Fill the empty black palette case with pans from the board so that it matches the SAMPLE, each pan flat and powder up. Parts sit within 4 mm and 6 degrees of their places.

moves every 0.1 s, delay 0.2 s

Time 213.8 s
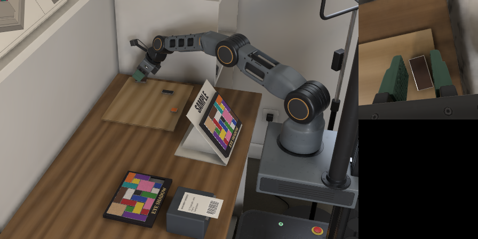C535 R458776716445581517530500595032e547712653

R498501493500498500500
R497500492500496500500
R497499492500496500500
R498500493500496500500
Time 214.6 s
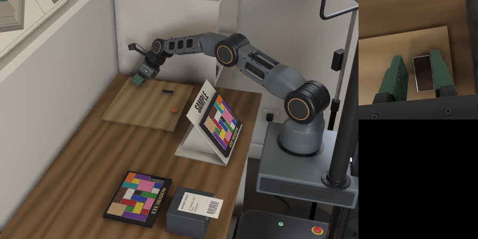C535 R457777712443581513523500597032e546710652

R500500500500500500468
hold
hold
hold
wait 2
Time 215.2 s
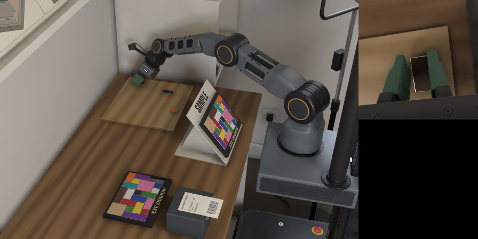C535 R457777712443581513523500597023e546710652

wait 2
R500493500
R500485498500499500500
R501476491500495500500
R503470482500490500500
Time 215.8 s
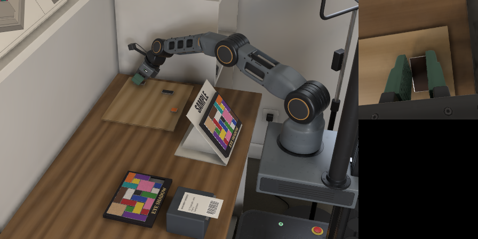C535 R457776712443581513523500597022e547709651

R505468469500483499500
R506470459500477499500
R506476452500473500500
R507480448500472500500
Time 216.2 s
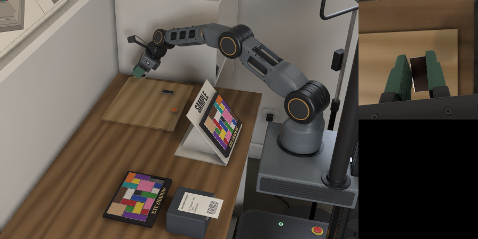C535 R459763702442582503505500600022e550695647

R508484447500471500500
R508487447500470500500
R509490448499470499500
R509492448499471499500
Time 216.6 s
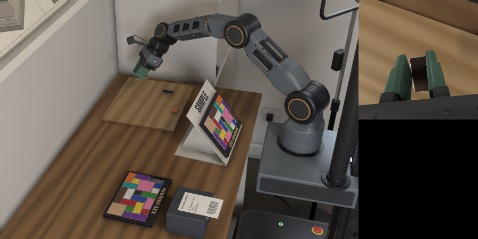C535 R462755680445581480464499593022e553685640

R509493448500471500500
R510494448500471500500
R510496449500470499500
R510497448499470499500
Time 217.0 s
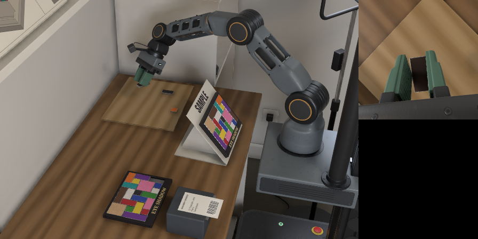C535 R466751658459581459429499570022e553680634

R510499448499471499500
R511499450500471500500
R511500450500470500500
R511501450500471499500
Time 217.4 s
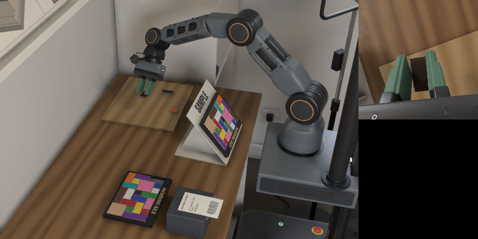C535 R470750636480581445406500534022e551679627

R510502451500471499500
R510502451500471500500
R511504452499471500500
R511505452499471499500
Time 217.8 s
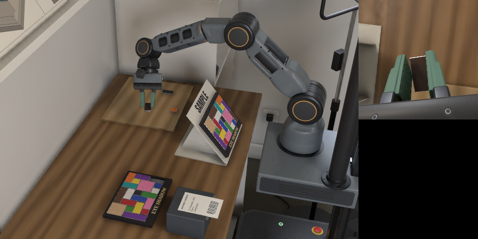C535 R475750615505581442400500491022e547679618

R510506452500471499500
R510508453500471500500
R510509453500471500500
R510511454500472499500
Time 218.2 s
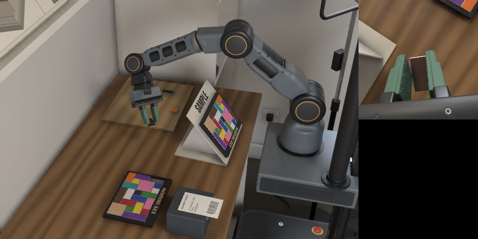C535 R479752594530581449414501450022e543682608

R510514454500472500500
R509518455500472500500
R508522459500474500500
R507525463499477499500
